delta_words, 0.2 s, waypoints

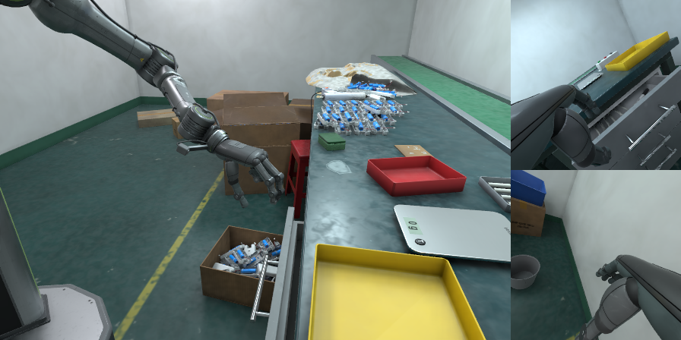R -557 230 -93, 0 100 0, 57 0 -82, 114, tips 18 -13 147, 25 124 148, 5 125 149, -15 125 145, -33 123 122. L 3 395 702, 31 93 -22, -85 37 38, 69, tips 18 -12 148, 28 -98 149, 8 -99 149, -12 -47 79, -25 -46 71. Camera 1143, -1 41 91, 100 1 0

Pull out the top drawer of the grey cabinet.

R right 0 tipaway 0 L right 28 down 44 away 14 tipaway 1 ccw 9 tipright 6 close 1t499500500i500500500m500500500r500500500l500500500
